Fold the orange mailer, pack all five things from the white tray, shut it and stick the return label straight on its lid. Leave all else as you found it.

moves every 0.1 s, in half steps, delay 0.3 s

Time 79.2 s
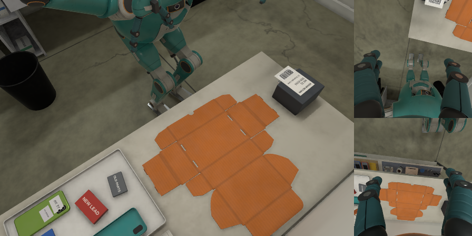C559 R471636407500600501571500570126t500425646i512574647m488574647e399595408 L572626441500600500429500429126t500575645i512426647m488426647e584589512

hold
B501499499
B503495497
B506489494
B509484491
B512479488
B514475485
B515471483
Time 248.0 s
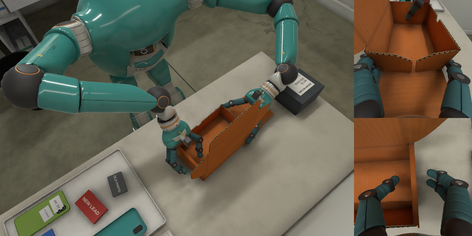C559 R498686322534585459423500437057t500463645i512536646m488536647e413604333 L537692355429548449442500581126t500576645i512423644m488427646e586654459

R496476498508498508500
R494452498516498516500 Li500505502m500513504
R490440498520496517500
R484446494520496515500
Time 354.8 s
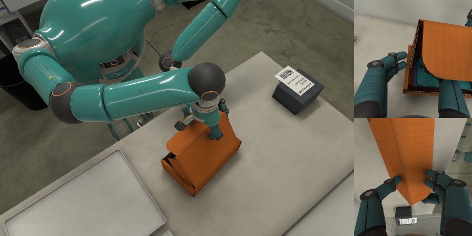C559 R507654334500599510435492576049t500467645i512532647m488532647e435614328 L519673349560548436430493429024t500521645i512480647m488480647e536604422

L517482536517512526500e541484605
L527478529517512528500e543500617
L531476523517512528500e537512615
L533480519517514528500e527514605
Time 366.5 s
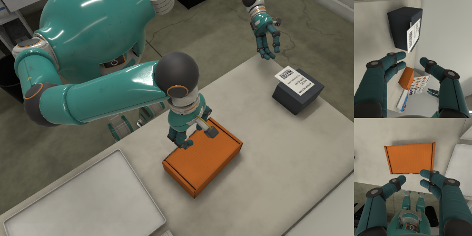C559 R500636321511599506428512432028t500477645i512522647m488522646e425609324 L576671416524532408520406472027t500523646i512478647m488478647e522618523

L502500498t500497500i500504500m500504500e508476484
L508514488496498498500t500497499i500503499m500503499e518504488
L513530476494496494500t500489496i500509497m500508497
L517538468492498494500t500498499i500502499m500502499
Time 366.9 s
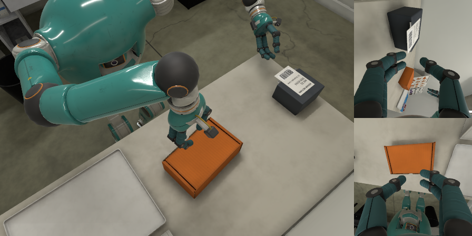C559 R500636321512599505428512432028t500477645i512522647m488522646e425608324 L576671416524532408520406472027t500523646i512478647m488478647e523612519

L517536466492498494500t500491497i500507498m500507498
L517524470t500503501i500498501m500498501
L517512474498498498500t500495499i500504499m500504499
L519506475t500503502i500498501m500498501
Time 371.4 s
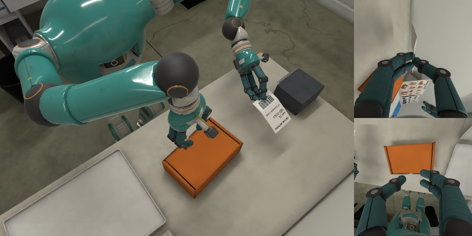C559 R500636321511599505428512432028t500477645i512522647m488522646e425608324 L552661359530535411524407471000t500507644i512496646m488495646e551623482

L409500452500496500500
L405502456
L403502459500498500500
L403500461500496500500e467504383
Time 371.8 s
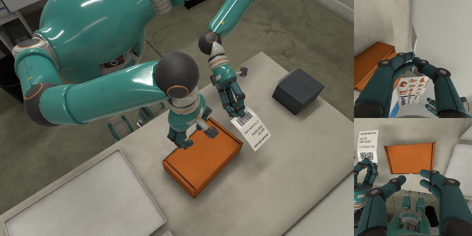C559 R500636321511599505428512432028t500477645i512522647m488522646e425608324 L533661346533535412525407472000t500507644i512496646m488495646e554624458

L401500461e453498381
L409500464500498500500
L443500479
L482500494
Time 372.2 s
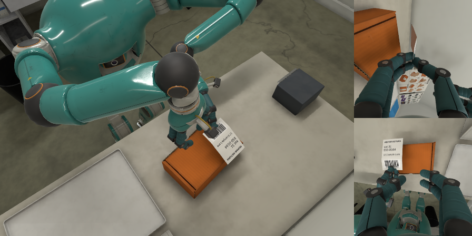C559 R500636321511599505428512432028t500477645i512522647m488522646e425608324 L509661336535535413526407473000t500507644i512496646m488495646e546625427

L500500500
hold
R502506498 L500504500
R514534494498500502500 L500526498506500504500
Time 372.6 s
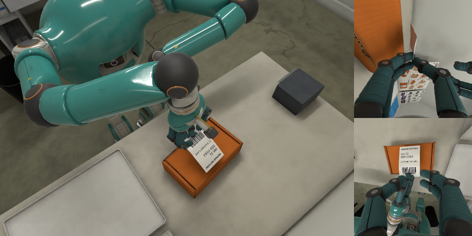C559 R500636321511599506428512432028t500477645i512522647m488522646e425608324 L499661332536535413526407473000t500507644i512496646m488495646e542626419

R530564489494500504500 L498546498510498510500
R536580485494498506500 L498550502512498512500
R536582483494498506500 L496544504512500512500
R536580485492500504500 L494538506512500514500
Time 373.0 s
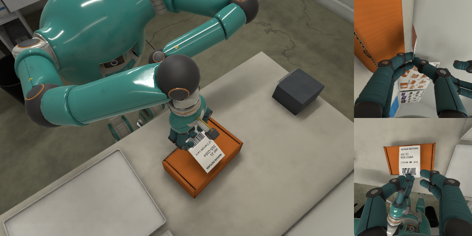C559 R502641320511599504428511432028t500477645i512522647m488522646e428612324 L499665332535538415528409470000t500507644i512496646m488495646e542628418

R534580489492500504500 L494532506510500512500
R524580495494500504500 L496520504506500506500
R514578502494500504500
R506566506
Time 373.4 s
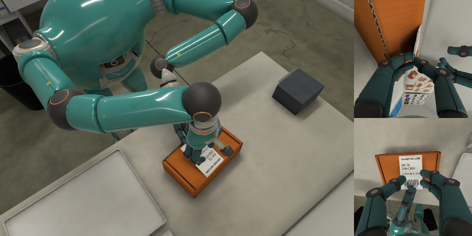C559 R509656317507600500428505431028t500477645i512522647m488522646e434618326 L498673333532548418535414464000t500507644i512496646m488495646e543631418

R502550504498500500500
R500528500
R500512500
hold
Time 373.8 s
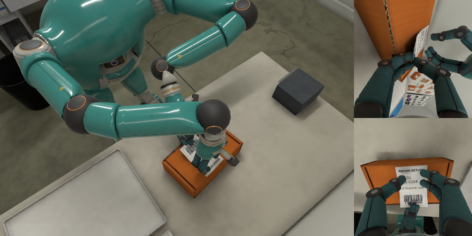C559 R513673317504600497428500430028t500477645i512522647m488522646e437626327 L498676333531551420538416461000t500507644i512496646m488495646e543632418

hold
Rm500501501 Lt500488494i500510495m500509496
L500498500t500501500i500501500m500501500
Lt500502500i500499500m500499500
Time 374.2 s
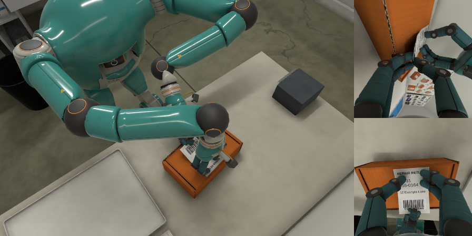C559 R513676317504600496428500431028t500477645i512522647m488522646e437627327 L498676333531551420538416461000t500507644i512496646m488495646e543632418

L500496500t500502500i500497500m500497500
Rm500501502 Lt500503500i500496500m500496500
Ri500499500 Lt500507500i500491500m500492500
Rt500500501 Lt500505500m500491500
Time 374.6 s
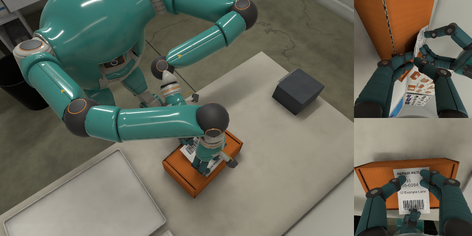C559 R513676317504600496428500431028t500477645i512522647m488522646e437627327 L498676333531551420538416461000t500509645i512495647m488494646e543632418

Lt500504501m500492500
R502508500500500500500 Lm500494499
Rt500500499m500502501 Li500497500
Ri500501500 L498502504m500499500
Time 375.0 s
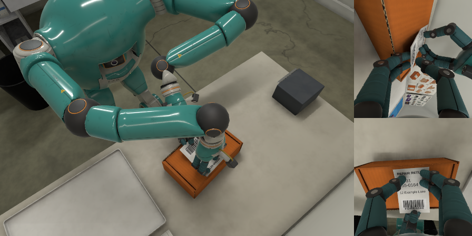C559 R513676317504600496428500431028t500477645i512522647m488521647e437627327 L498675333531551420538416461009t500514645i512488646m488487647e543632418

L492496512i500497500m500502500
Rm500502501 L487490526502502502500m500503501
L491480538508506508500
Rt500500501m500504502 L501474546514510512500m500502500
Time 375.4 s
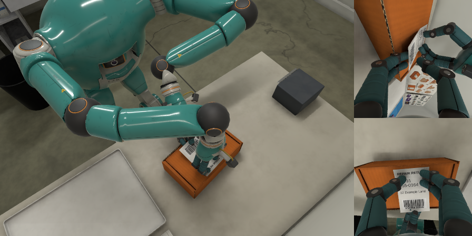C559 R513676317503600496428499431027t500477645i512521647m488521647e437627327 L498675333531551419537416461015t500516646i512486647m488482646e543631418

Rm500505502 L509474546518512514500
R498508500 L515476540518514516500i500501500e524458573
R492508506t500499501m500506502 L523480529512512512500
R484508514 L529486519
